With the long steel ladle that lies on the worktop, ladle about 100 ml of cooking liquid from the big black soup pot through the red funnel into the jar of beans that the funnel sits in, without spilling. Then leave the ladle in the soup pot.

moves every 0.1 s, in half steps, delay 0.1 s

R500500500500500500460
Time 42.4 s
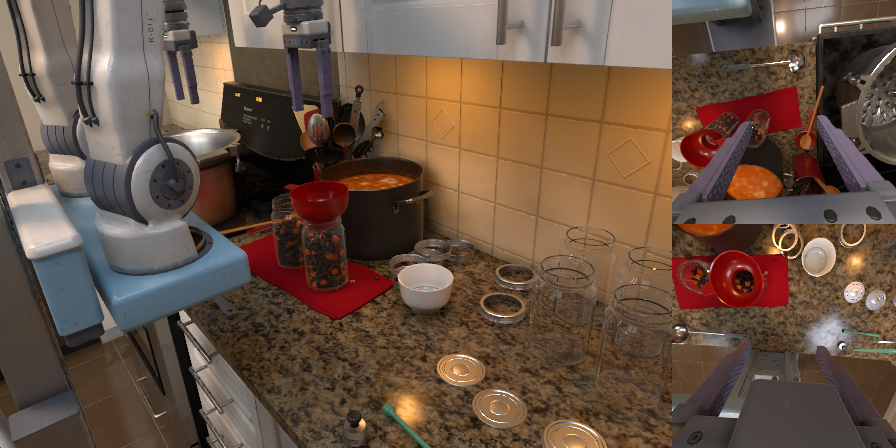C524 R487545468500600500559500420080e447464409 L414546534500600500441500581080e383463470

R499502502500498500460
R495504504500496500461
R484516513500490500500
R469530525500480500500
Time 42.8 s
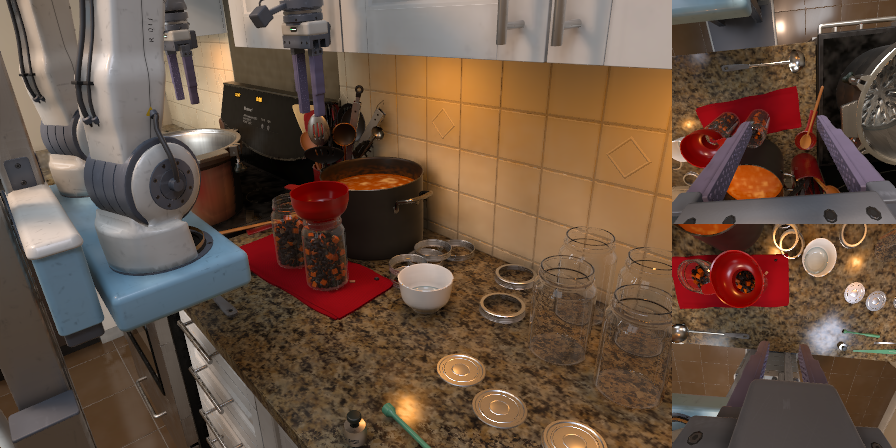C524 R487545469500600500560500420036e447464409 L414546534500600500441500580080e383463470

R447552539500464500500
R425574553500450500500
R407590563500438500500
R394602568500432500500
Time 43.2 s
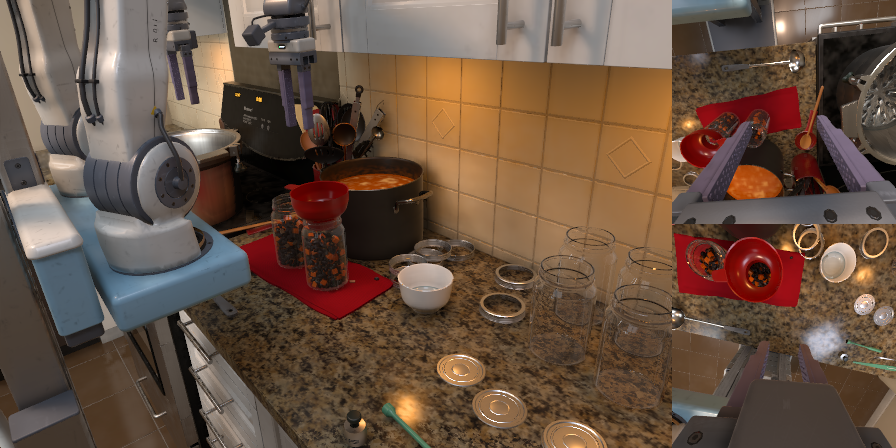C524 R479553475500600500574500433036e447465413 L414546534500600500441500580080e383463470

R385606567502428501500
R380610566502426501500
R376612561502424501500
R376614558502424501500
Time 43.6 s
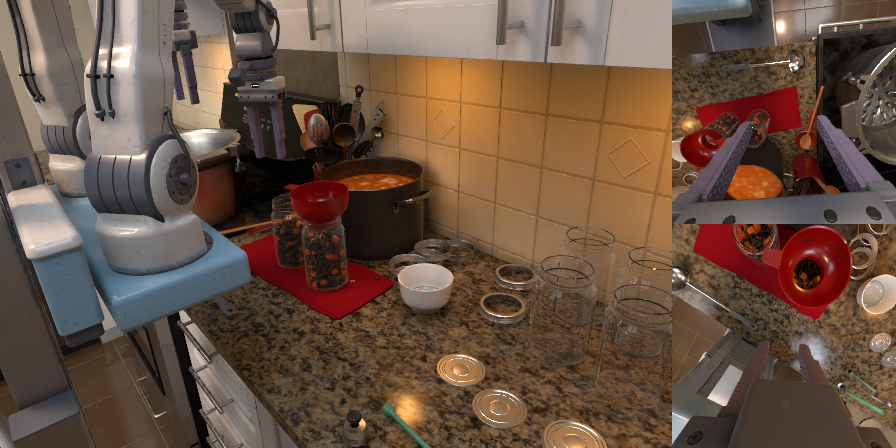C524 R459572487500600500596500470036e445469427 L414546533500600500441500581080e383463470

R375618553502426501500
R377620550502428501500
R378624545500430500500
R379628543500430500500
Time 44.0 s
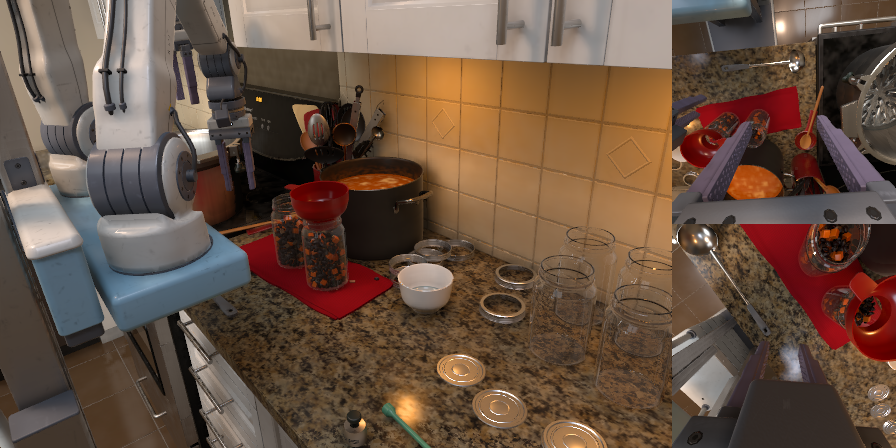C524 R443588494500600500600500505036e441474438 L414546534500600500441500581080e383463470

R382636538500432500500
R387642535502436501500
R399642528501444503500
R413640521501452503500
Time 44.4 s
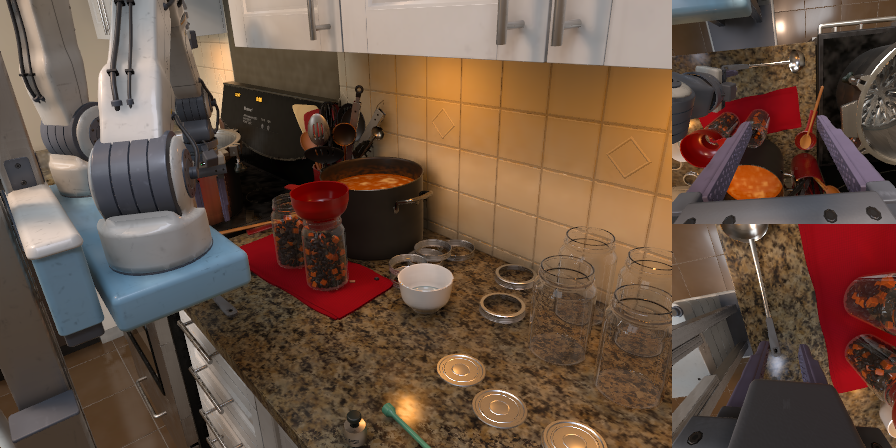C524 R425609501501600499592499540036e432486454 L414546534500600500441500581080e383463470

R434624516502462501500
R454604510502474501500
R472574505502484501500
R486548503
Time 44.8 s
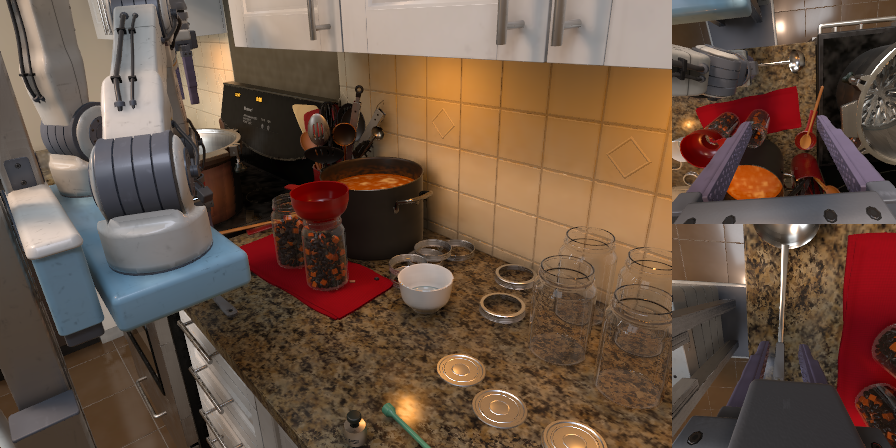C524 R414629504500600500581500558036e423503466 L414546534500600500441500581080e383463470

R494526501
hold
R499504502
hold
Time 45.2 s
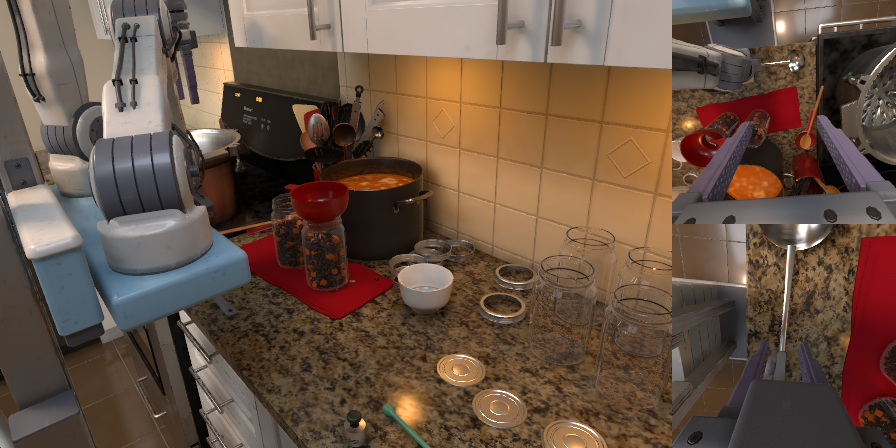C524 R413632504500600500581500559036e422505467 L414546534500600500441500581080e383463470

hold
R500506500
R500516500
R499538497
R499558497
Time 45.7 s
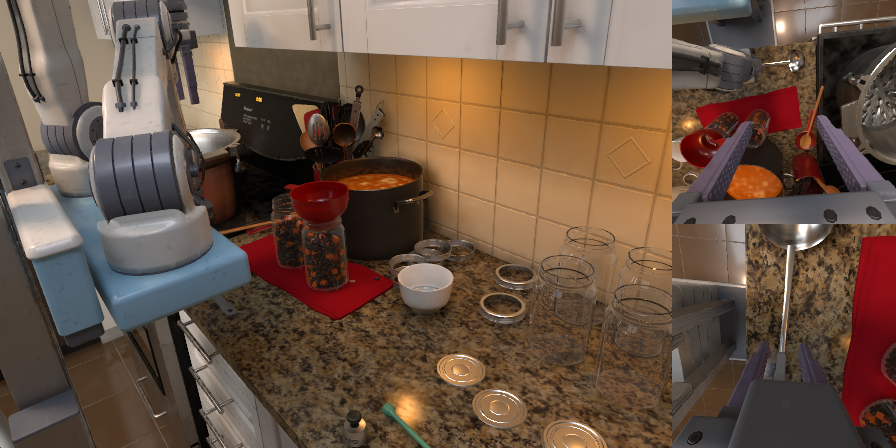C524 R413635504500600500581500559036e422507468 L414546534500600500441500581080e383463470

R499572497500502500500
R498574499
R500564500
R500548500
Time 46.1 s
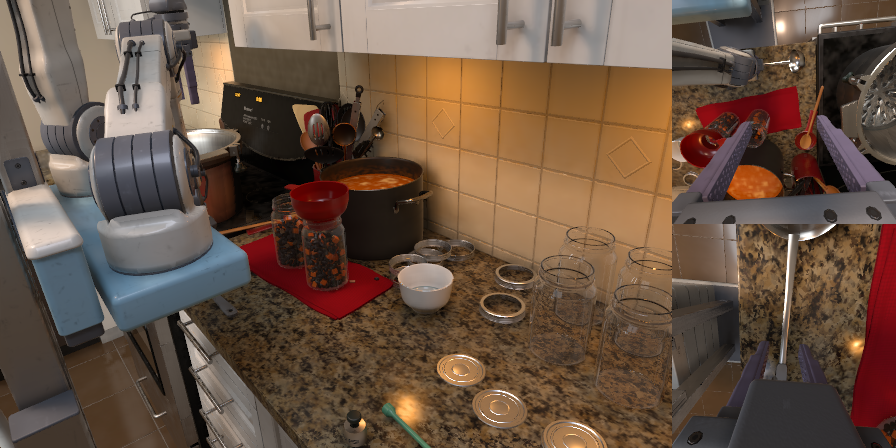C524 R413645504500600500581500558036e421516472 L414546534500600500441500581080e383463470

R500532500
R500520500
hold
hold
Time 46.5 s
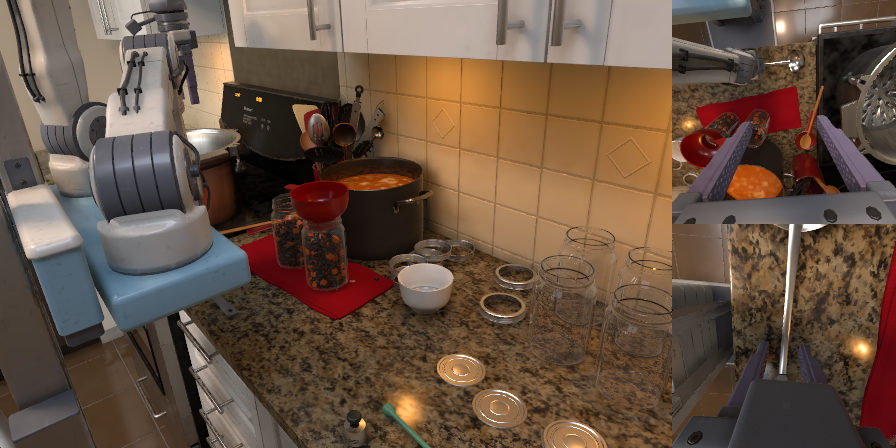C524 R413650504500600500581500558036e420519473 L414546534500600500441500581080e383463470

hold
R500500500500500500464
hold
hold
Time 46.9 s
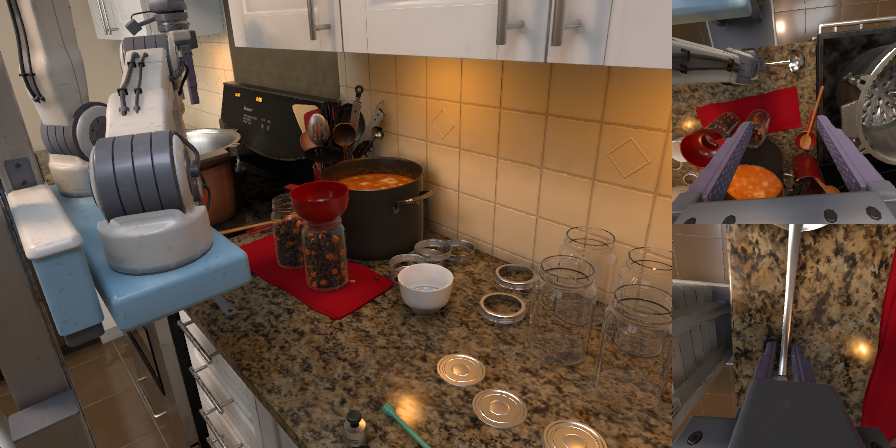C524 R413650504500600500581500558011e420520473 L414546534500600500441500581080e383463470

hold
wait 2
R500496500 L500500500500500500465
R502490501 L499500497498500499500
R503472502 L498502492492498497500
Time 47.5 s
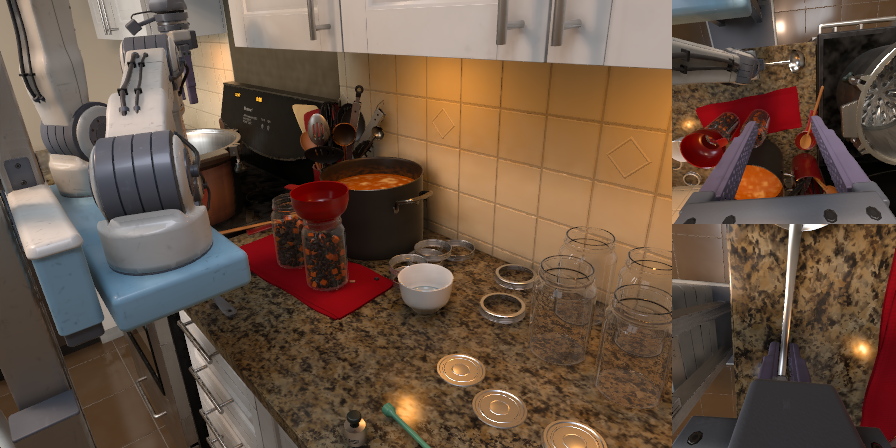C524 R413650504500600500581500558011e420520473 L414546534500600500441500581051e383463470

R505450506501504498500 L496504485486498495500
R514420512502512501500 L494506477480498494500
R527396514502522501500 L494508469475498490500
R546372517501534506500 L497508462470498487500
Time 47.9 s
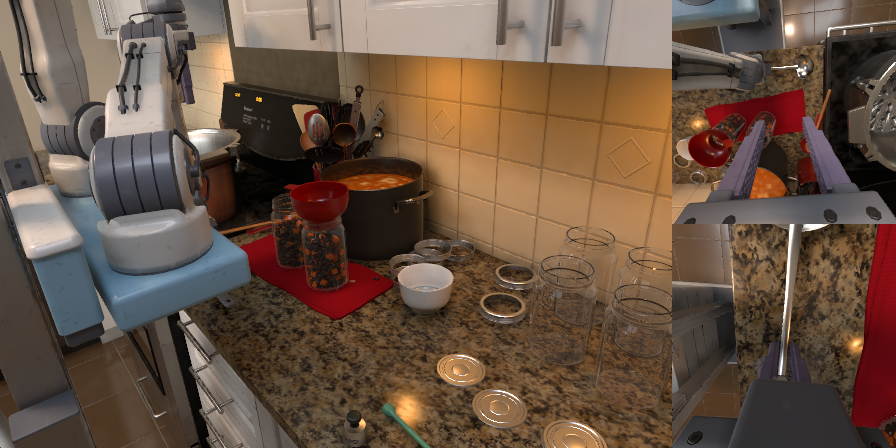C524 R415640505500600500584500554011e422511471 L413547531503600491440509580045e384463471

R563362514503546507500 L500508457467496485500
R577360511503558509500 L503506456466496482500
R584364504504566512500 L508502457467498480500
R589372497503572514500 L510500456470498477500
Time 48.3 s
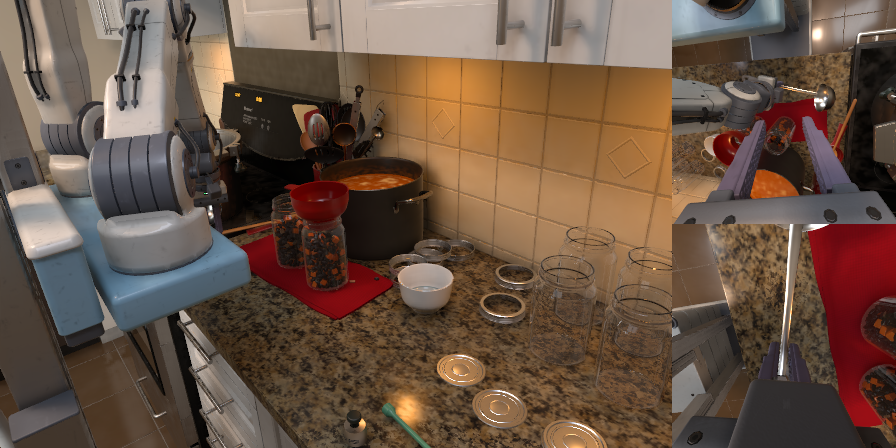C524 R425619507496600503596503529011e432495462 L413548524512596474440528575045e385463474

R589380493504574515500 L512498457471498475500
R587386489503576517500 L516496458472498474500
R584392487505578518500 L518492459473498472500
R579396483505578521500 L521490459474498470500
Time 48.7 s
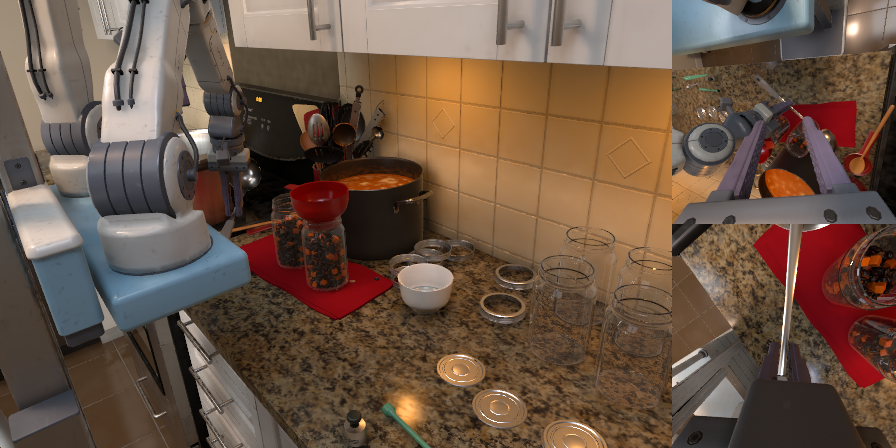C524 R437602506490599507599510494011e440486454 L415548518523589461444545570045e385463476

R573400482507578522500 L521488461474498470500
R567402483507578522500 L523486462477498470500
R560406483508580524500 L525484464478498468500
R553408485506578526500 L526484465481498468500
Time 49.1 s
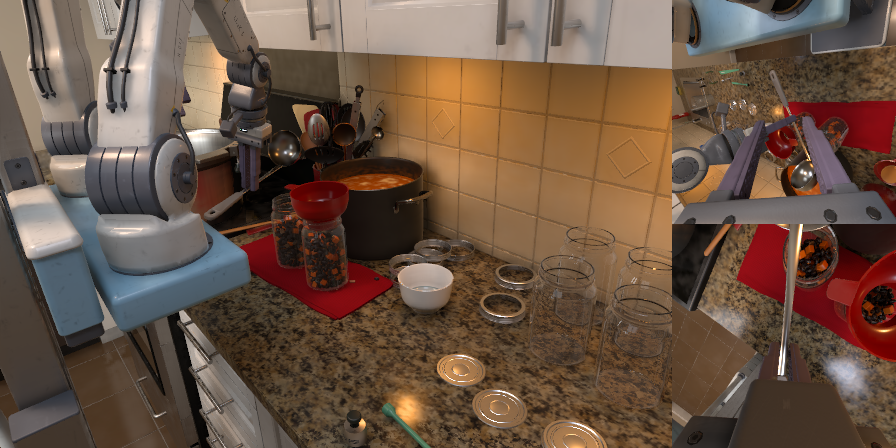C524 R450585502483597518583524450011e448474438 L418546512538577449453564561045e385463479

R545406487510578528500 L528482466482496466500
R536406490510576531500 L529482469484496467500
R529404493511576534500 L526480472485494468500
R517404497511572537500 L523482477487496472500
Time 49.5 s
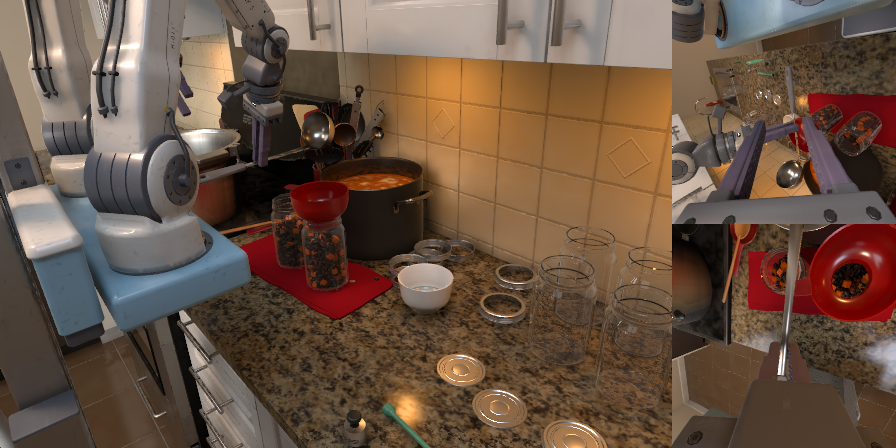C524 R456572501478593529556537426011e449470428 L422543507550566444463575554045e385464480

R508406503511568537500 L520484482490496476500
R497414508511556534500 L513490487
R492428509510544528500 L508494491497498491500
R490448508508528520500 L503498495498498496500
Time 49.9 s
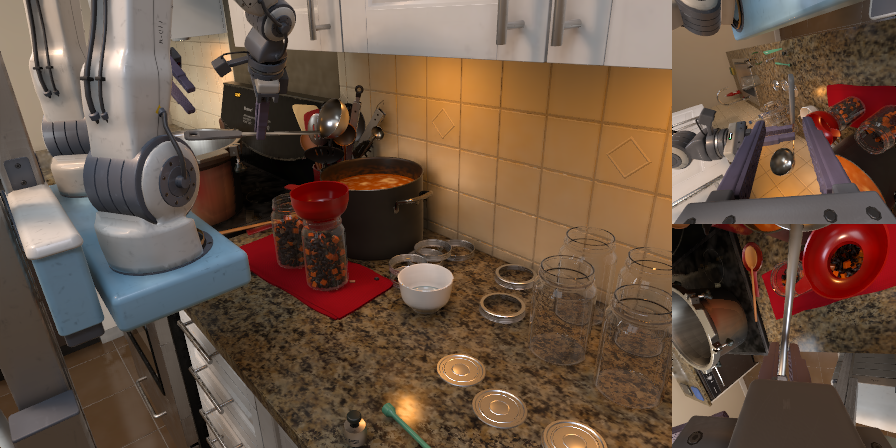C524 R457558501474586543519549415011e448466417 L425541504559556441471582549045e384464481

R492468504505516513500 L501498498
R495484504503508507500
hold
hold
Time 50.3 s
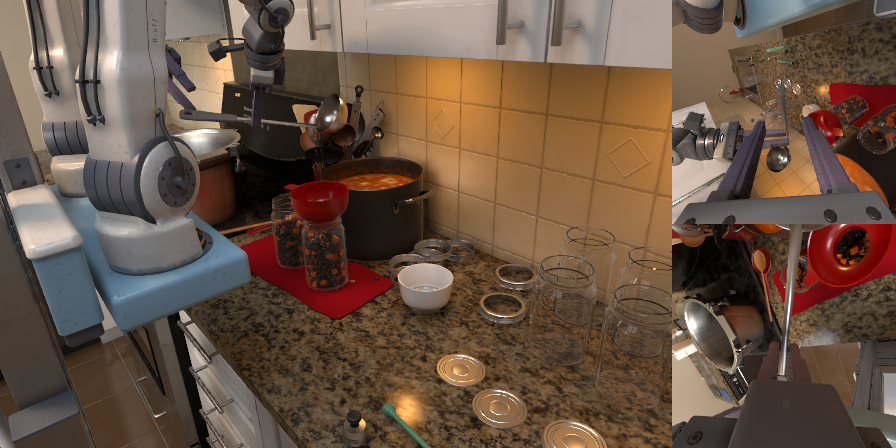C524 R456553502472583549506552415011e446465413 L425541504560555441472583549045e384464481

R500498500
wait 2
L504506493500500500485
L511512488
L525524474
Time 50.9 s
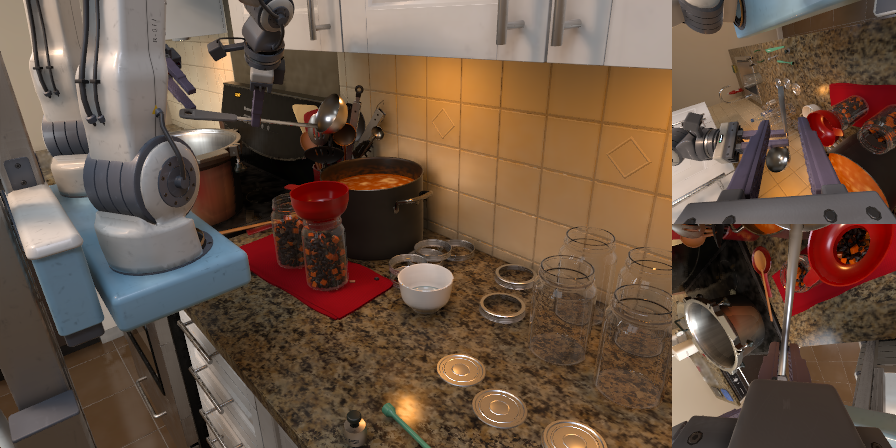C524 R456553502472583549506552415011e446465413 L426541503560555441472583548030e384464481

L537534463
L546542454
L547544452
L539536461
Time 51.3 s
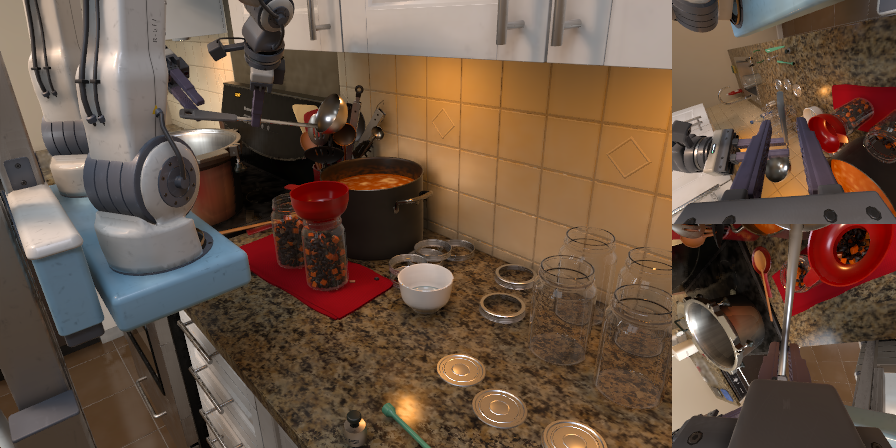C524 R456553502472583549506552415011e446465413 L432547497560555441472583548030e385464480

L526524472
L515514486
hold
hold
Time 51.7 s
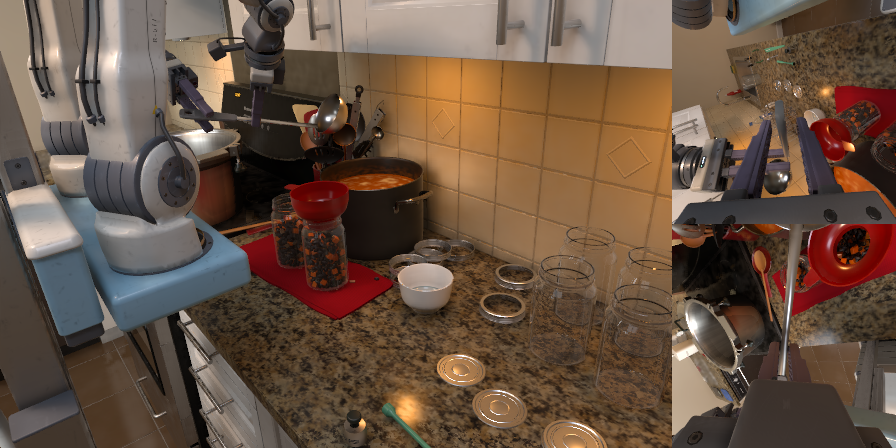C524 R456553502472583549506552415011e446465413 L435550493560555441472583548030e386464480

hold
L500500500500500500470
hold
hold
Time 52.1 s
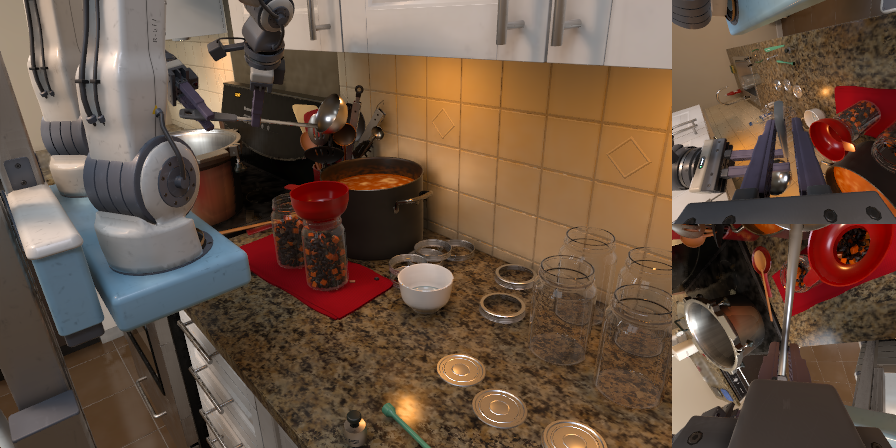C524 R456553502472583549506552415011e446465413 L435550493560555441472583548007e386464480

hold
hold
L500500500500500500500
hold
hold
R500500500500500500529
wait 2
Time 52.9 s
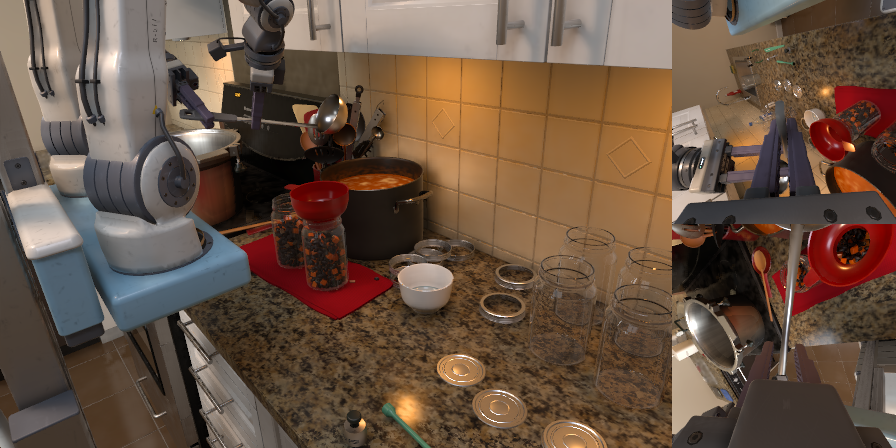C524 R456553502472583549506552415038e446465413 L435551493559555441471583548007e386464480

hold
R500498500
R502492497
R508482491501500498500
R528464476502498497500
